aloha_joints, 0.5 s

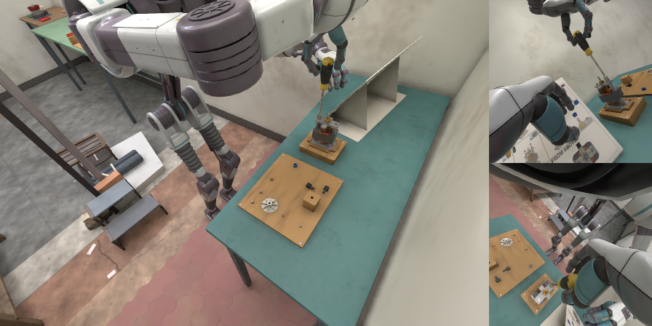R joints 115 5 -87 92 117 -100 -109, 537 185 1150, 24 10 -97, -92 -30 -25, 41, tips 21 27 153, 33 88 155, 9 88 154. L joints -13 38 30 126 94 -40 -48, 498 394 958, 53 -31 -79, -67 41 -61, 40, tips 21 -28 153, 30 -88 154, 6 -89 154. Torso joints 508. Base. Camera 802 -479 1524, -48 45 -76, 78 62 -12
[-0.232, 0.659, 0.519, 2.191, 1.634, -0.694, -0.832, 0.34, 0.021, -0.028, 0.153, 0.030, -0.088, 0.154, 0.006, -0.089, 0.154, 2.006, 0.090, -1.524, 1.602, 2.048, -1.746, -1.907, 0.34, 0.021, 0.027, 0.153, 0.033, 0.088, 0.155, 0.009, 0.088, 0.154, 0.508, 0.000, 0.000, 0.000]

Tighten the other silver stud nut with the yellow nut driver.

[-0.232, 0.657, 0.517, 2.189, 1.635, -0.694, -0.835, 0.34, 0.021, -0.028, 0.153, 0.030, -0.088, 0.154, 0.006, -0.089, 0.154, 2.012, 0.051, -1.528, 1.624, 1.945, -1.908, -2.417, 0.26, 0.021, 0.032, 0.153, 0.033, 0.082, 0.155, 0.010, 0.084, 0.154, 0.508, 0.000, 0.000, 0.000]
